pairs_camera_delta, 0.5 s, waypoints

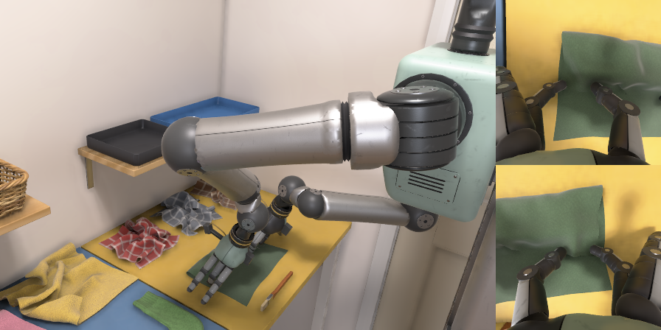R 30 239 1266, -39 74 55, 54 -30 78, 36, tips 0 -28 145, 23 101 130, 0 26 147, -23 100 131. L -78 293 1120, -39 74 55, 50 -34 80, 37, tips 0 29 145, 23 -100 131, 0 -26 147, -23 -101 131. Base. Camera 1549, 8 -91 -41

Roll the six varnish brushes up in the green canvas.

R: position x=+0 y=+4 z=+2 rotation rx=+0.1 ry=+0.0 rz=+0.0 grip=+1 thumb thumb_x=+0 thumb_y=+0 thumb_z=+0 index index_x=+0 index_y=+1 index_z=-1 middle middle_x=+0 middle_y=+1 middle_z=+0 ring ring_x=+0 ring_y=+3 ring_z=-3 | L: position x=+0 y=+4 z=+1 thumb thumb_x=+0 thumb_y=+0 thumb_z=+0 index index_x=+0 index_y=-3 index_z=-3 middle middle_x=+0 middle_y=+0 middle_z=+0 ring ring_x=+0 ring_y=-2 ring_z=-2 | base forward=+0 left=+0 turn_left=+0.0
